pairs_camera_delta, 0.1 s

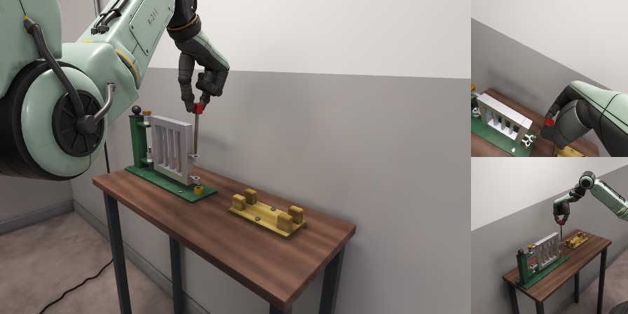R -90 -124 654, -18 89 42, 68 -20 71, 5, tips 20 39 149, 21 72 150, 9 53 76, -14 51 68. Camera 1043, 2 -95 -31

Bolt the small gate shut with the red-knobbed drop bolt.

position x=-2 y=+3 z=+6 rotation rx=+0.1 ry=+0.2 rz=-0.5 grip=-5 thumb thumb_x=+2 thumb_y=+12 thumb_z=-4 index index_x=+2 index_y=-12 index_z=-4 middle middle_x=+0 middle_y=+0 middle_z=+0 ring ring_x=+0 ring_y=+0 ring_z=+0
